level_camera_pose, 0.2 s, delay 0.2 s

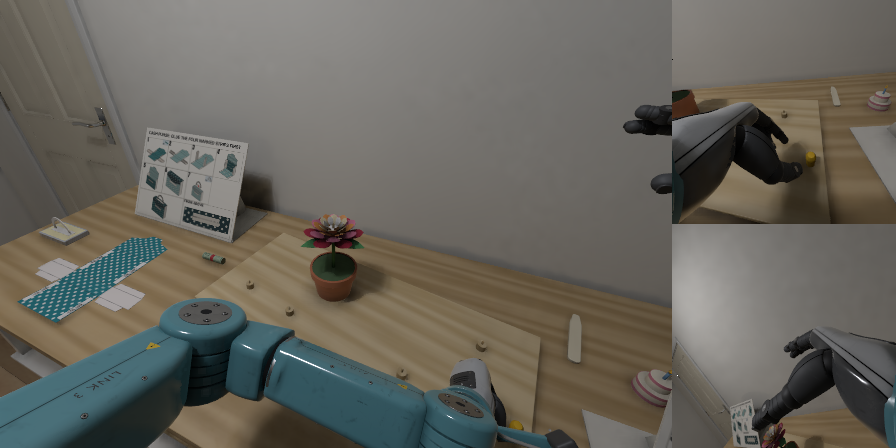R 299 93 275, -88 3 47, 45 -23 86, 96, tips 15 -12 123, 21 106 124, 4 106 125. L 237 474 222, 57 82 -3, -6 0 -100, 22, tips 15 -21 124, 15 -73 125, 6 -43 75. Base. Camera 550, 0 54 84, 100 0 0
R575523319412503547545477586096t500500500i500500500m500500500 L559618306557582497494500400022t500500500i500500500m500500500 B500500500

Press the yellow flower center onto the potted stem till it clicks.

L562620305557582497494500400022i500501501
